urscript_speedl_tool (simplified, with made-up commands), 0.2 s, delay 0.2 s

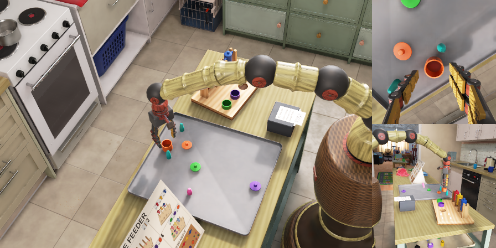R -199 1502 1150, 0 100 0, -84 0 -54, 63. Base. Camera 1580, -6 77 63, 100 7 0

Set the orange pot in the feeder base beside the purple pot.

speedl(in_tool([-0.002, -0.003, 0.048, 0.00, 0.00, 0.00]), a=5)
rq_move(132)
set_base([0.000, 0.000, 0.00])
